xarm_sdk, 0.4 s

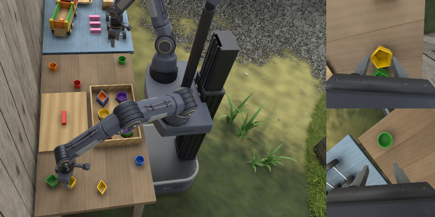R 300 -437 131, 0 0 -100, 48 88 0, 59. L 589 393 57, 0 0 -100, 30 95 0, 53. Base. Camera 482 1043 1439, -23 -58 -79, -97 19 14
right.set_servo_cartesian([299.8, -437.4, 131.1, -179.9, -0.1, 151.3])
right.set_gripper_position(458)
left.set_servo_cartesian([589.4, 392.5, 56.7, -179.9, 0.0, 162.5])
left.set_gripper_position(409)
base.move(0.0, 0.0, 0.0)

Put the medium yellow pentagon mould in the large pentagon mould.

right.set_servo_cartesian([299.5, -437.8, 131.0, -179.9, -0.1, 151.3])
left.set_servo_cartesian([547.8, 323.7, 96.7, -179.9, 0.1, 167.2])
left.set_gripper_position(388)
base.move(0.0, -0.2, 0.0)
